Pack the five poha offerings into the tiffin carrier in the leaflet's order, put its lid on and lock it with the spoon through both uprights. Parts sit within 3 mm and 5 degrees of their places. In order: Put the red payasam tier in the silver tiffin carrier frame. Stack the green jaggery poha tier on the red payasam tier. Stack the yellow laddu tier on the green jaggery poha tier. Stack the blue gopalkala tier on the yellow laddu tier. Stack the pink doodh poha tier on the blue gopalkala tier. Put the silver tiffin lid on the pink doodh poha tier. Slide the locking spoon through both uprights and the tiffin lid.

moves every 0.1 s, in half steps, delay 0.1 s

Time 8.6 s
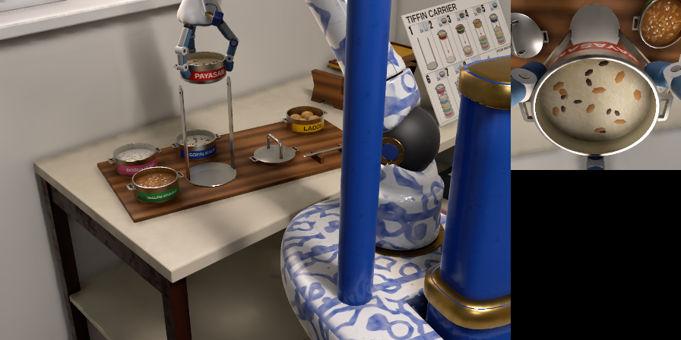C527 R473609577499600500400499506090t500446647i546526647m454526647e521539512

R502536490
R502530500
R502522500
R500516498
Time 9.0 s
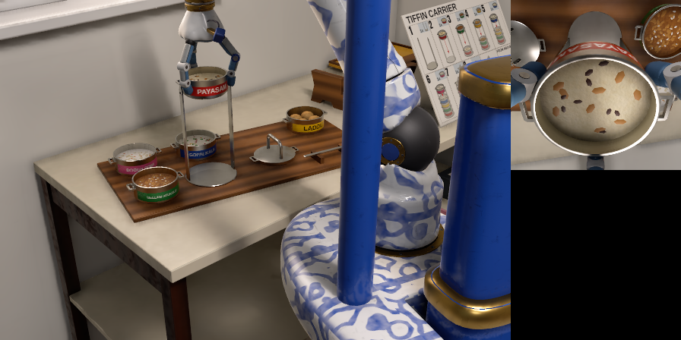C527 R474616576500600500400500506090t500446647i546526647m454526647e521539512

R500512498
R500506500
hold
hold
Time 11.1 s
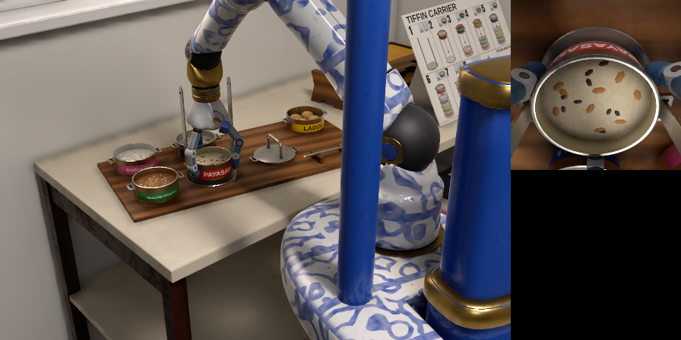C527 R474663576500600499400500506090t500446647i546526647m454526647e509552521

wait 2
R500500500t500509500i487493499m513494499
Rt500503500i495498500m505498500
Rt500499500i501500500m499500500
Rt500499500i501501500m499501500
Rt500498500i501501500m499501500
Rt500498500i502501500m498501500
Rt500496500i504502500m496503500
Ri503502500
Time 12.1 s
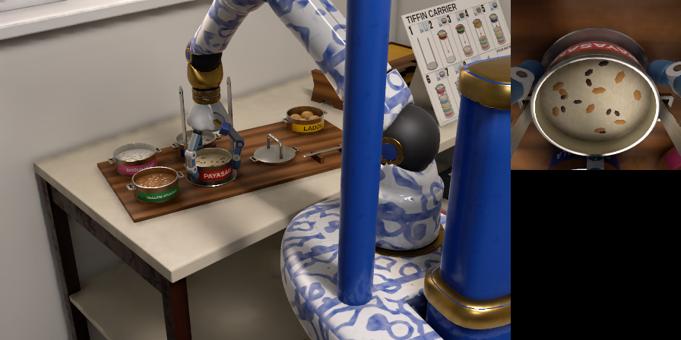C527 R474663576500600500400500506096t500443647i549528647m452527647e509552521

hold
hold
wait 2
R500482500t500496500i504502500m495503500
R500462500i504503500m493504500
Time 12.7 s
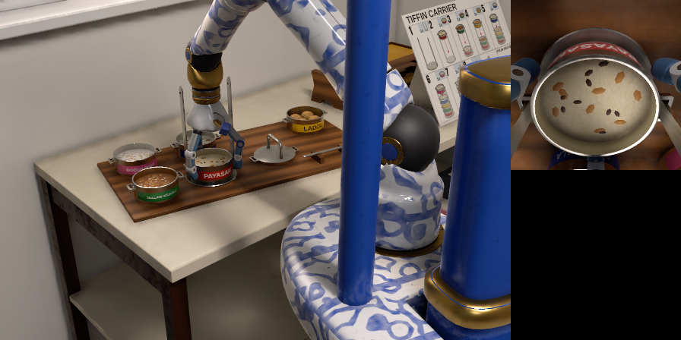C527 R474663576500600500400500506103t500440647i551529647m449529647e510551521

R500436500m496503500
R500416500m499501500
R500400500
R500394500e526470471
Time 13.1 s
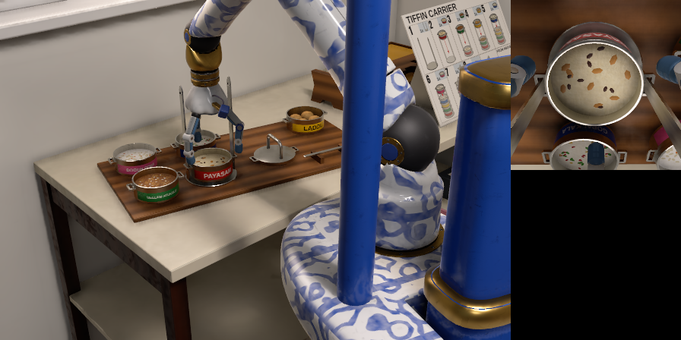C527 R474651576499600500400499506112t500437647i555532647m444533647e513547518

R498392500e521474472
R491396494
R479414484
R465440475
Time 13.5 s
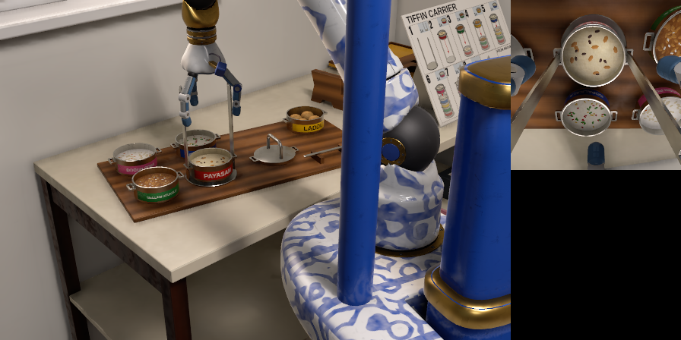C527 R473629575499600500400499506112t500436647i555532647m444533647e518541512

R444480459
R432516450
R427546447
R431560447500502500500
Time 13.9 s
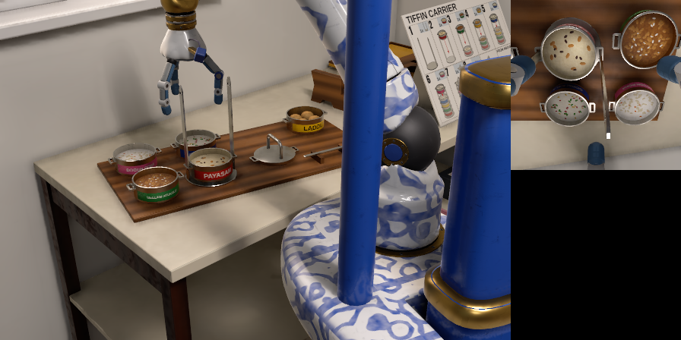C527 R461624566500600500400500506112t500436647i555532647m444533647e514542509

R439574454
R448582460
R464586472
R478584482e465532499
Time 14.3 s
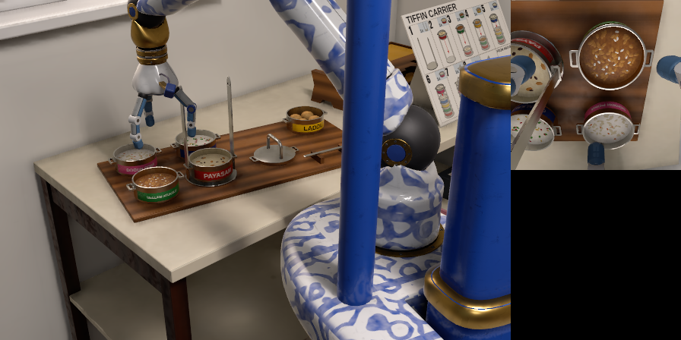C527 R449638558500600500400500507112t500436647i555532647m444533647e507547508

R490566491
R497542497
R502520500
R502506500
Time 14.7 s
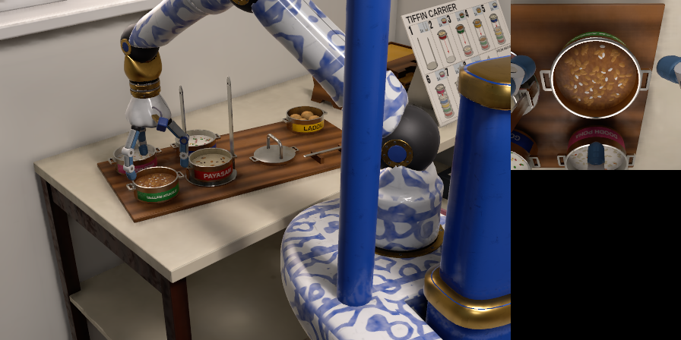C527 R446652556500600500400500507112t500436647i555532647m444533647e501552509

hold
hold
hold
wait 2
R500514500
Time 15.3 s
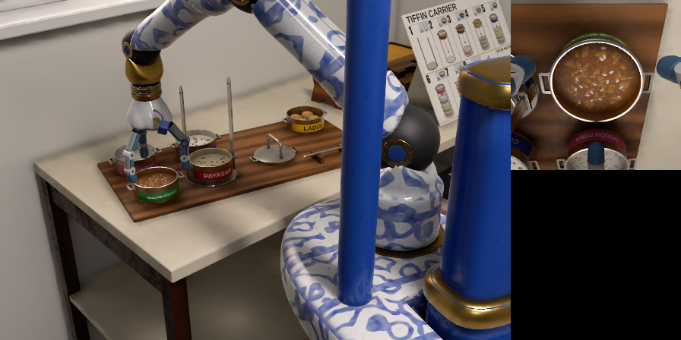C527 R446653556500600500400500507112t500436647i555532647m444533647e501552509

R500528502
R500540502
R500542500t500503500i498499500m501499500
R500538500t500509500i493496500m506496500
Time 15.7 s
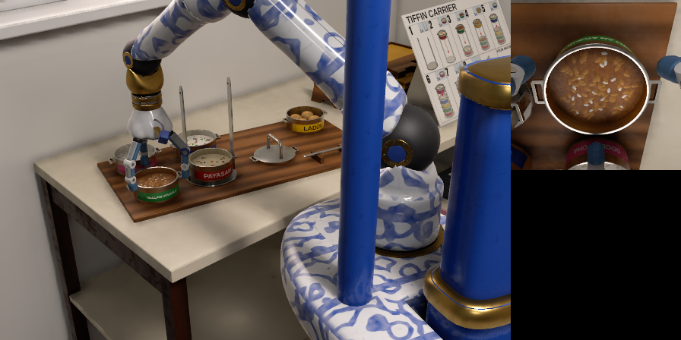C527 R446660556500600500400500507111t500437647i555532647m444532647e499556510

R500528500t500512500i490494500m509494500
R500516500i491494500m510494500
Ri496497500m504498500
Rt500492500i501500500m500501500
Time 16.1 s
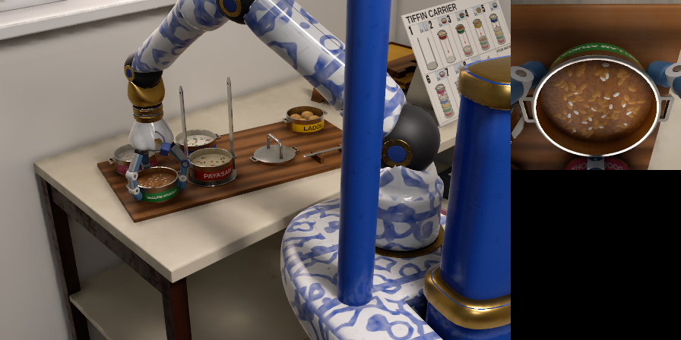C527 R446664556500600500400500507093t500446647i547527647m453527647e498557511

Rt500499500i492495500m507496500
Rt500507500i484491499m516491499
R502500500t500515499i477487496m522487496
hold
Ri480489497m520489497
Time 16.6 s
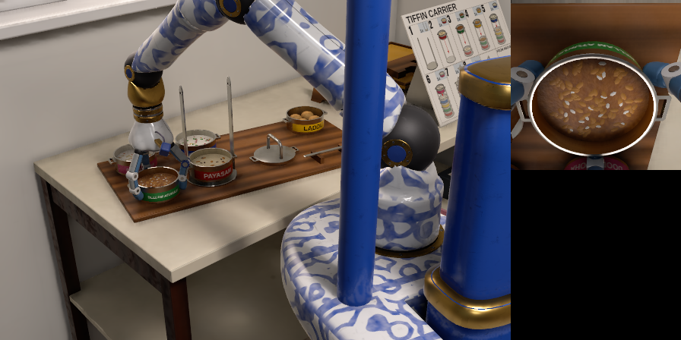C527 R446664556500600500400500507090t500444647i545525647m455525647e498557511

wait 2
R500480500
R500458500
R500426500
R500404500
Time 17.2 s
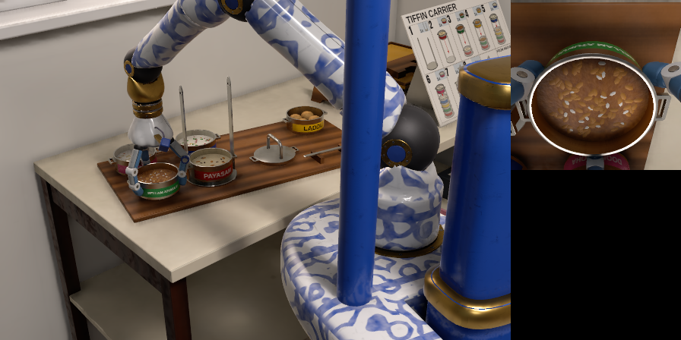C527 R446659556500600500400500506090t500444647i545525647m455525647e500554510

R500388500
R500386500
R500384500e523474483
R500384502
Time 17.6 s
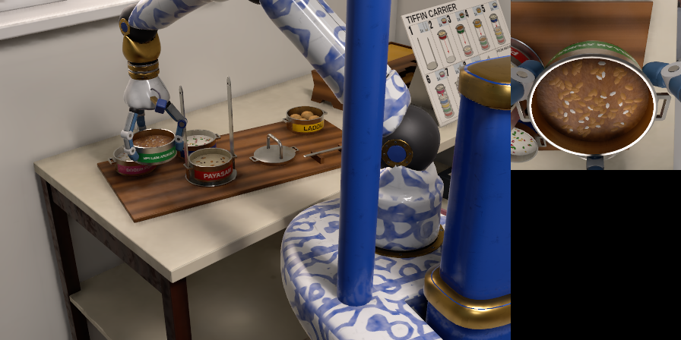C527 R446639556499600500400499507090t500444647i545525647m455525647e506548507

R501384502500498498500
R508388508
R523398524
R536416544
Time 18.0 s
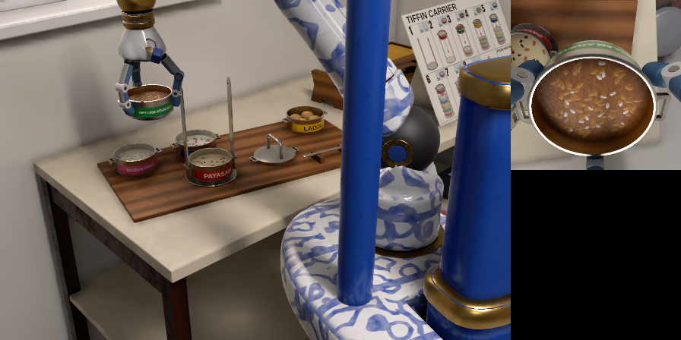C527 R447615557500600501400500506090t500444647i545525647m455525647e510544506

R555448568
R567482579
R568504581
R564512574
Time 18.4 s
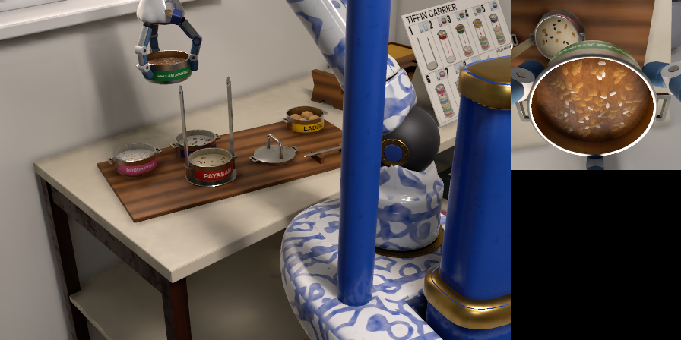C527 R457603569500600500400500506090t500444647i545525647m455525647e514543511

R550512556
R532506537
R516502518
R505500505500500500500
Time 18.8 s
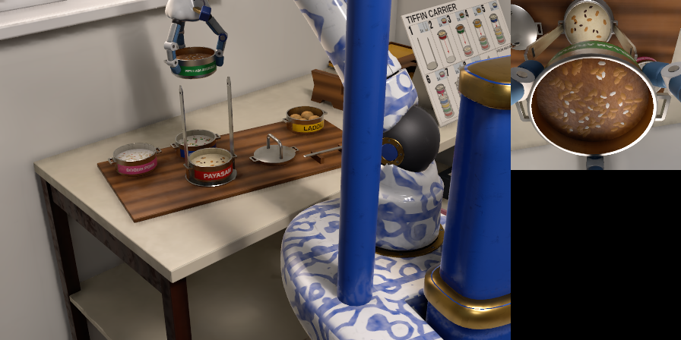C527 R468605581500600500400500506090t500444647i545525647m455525647e517543517

hold
hold
hold
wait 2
R509500488
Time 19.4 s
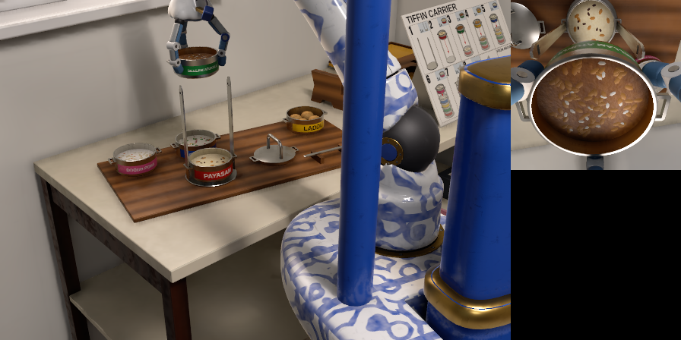C527 R469606582500600500400500506090t500444647i545525647m455525647e517544517

R518506478
R522514470
R519524472
R515532481e505490481
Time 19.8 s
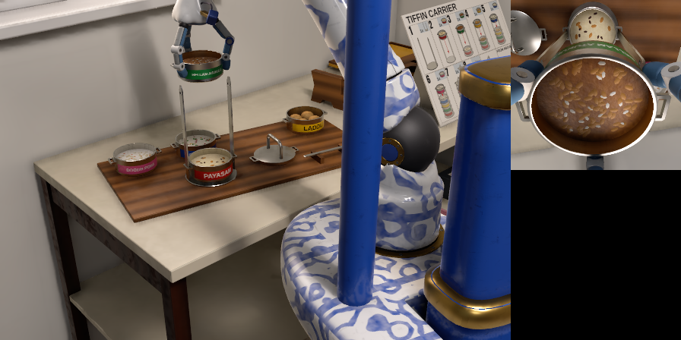C527 R471608578500600500400500506090t500444647i545525647m455525647e520540513

R506534493
R500530498
R500522500
R500516500
